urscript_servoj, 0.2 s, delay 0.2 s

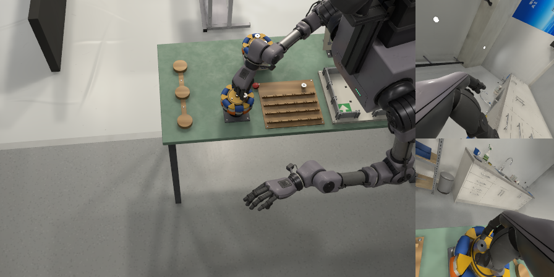R joints -36 39 125 39 -47 -14, 297 -333 952, 0 0 -100, 85 52 0, 14, tips 16 26 124, 22 67 125, 5 43 74, -11 40 66, -27 38 60. L joints -18 8 125 158 25 -167, 484 216 1095, 72 25 -65, -69 13 -71, 96, tips 15 12 123, 26 -105 124, 5 -106 125, -16 -106 122, -40 -102 103. Torso joints 632. Base. Camera 877 718 2556, -19 -48 -86, -94 35 1
servoj([-0.6322, 0.6733, 2.1826, 0.6827, -0.8145, -0.2467]) # right
rq_move(217) # right
set_thumb([0.016, 0.026, 0.124]) # right
set_index([0.022, 0.067, 0.125]) # right
set_middle([0.005, 0.043, 0.074]) # right
set_ring([-0.011, 0.040, 0.066]) # right
set_little([-0.027, 0.038, 0.060]) # right
servoj([-0.3154, 0.1411, 2.1844, 2.7656, 0.4352, -2.9157]) # left
rq_move(0) # left
set_thumb([0.015, 0.012, 0.123]) # left
set_index([0.026, -0.105, 0.124]) # left
set_middle([0.005, -0.106, 0.125]) # left
set_ring([-0.016, -0.106, 0.122]) # left
set_little([-0.040, -0.102, 0.103]) # left
set_torso([0.632])
set_base([0.000, 0.000, 0.0000])

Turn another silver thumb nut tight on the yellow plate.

servoj([-0.5671, 0.7862, 2.1422, 1.0158, -0.8851, -0.6313]) # right
rq_move(216) # right
set_thumb([0.015, 0.026, 0.125]) # right
set_little([-0.027, 0.038, 0.059]) # right
servoj([-0.3163, 0.1441, 2.1857, 2.7648, 0.4365, -2.9128]) # left
